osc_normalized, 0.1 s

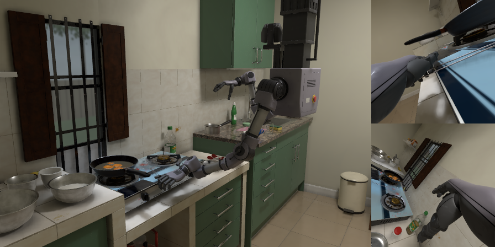R 563 -95 1285, 33 38 -86, 50 71 50, 96, tips 16 -12 123, 26 105 124, 5 106 125, -16 107 122, -39 99 105. L 442 600 821, 23 46 -86, 10 -89 -45, 0, tips 64 -96 79, 24 -80 105, 5 -84 111, -14 -78 106, -33 -69 92. Base. Camera -658 1604 1469, 67 -72 -19, -73 -68 -1

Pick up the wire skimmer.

[0.000, 0.000, 0.000, 0.000, 0.000, 0.000, -1.00, 0.000, 0.000, 0.000, 0.000, 0.000, 0.000, 0.000, 0.000, 0.000, 0.000, 0.000, 0.000, 0.000, 0.000, 0.000, 0.003, -0.073, 0.002, 0.033, -0.016, -0.005, 1.00, 0.000, 0.000, 0.000, 0.000, 0.000, 0.000, 0.000, 0.000, 0.000, 0.000, 0.000, 0.000, 0.000, 0.000, 0.000, 0.000, 0.000, 0.000]
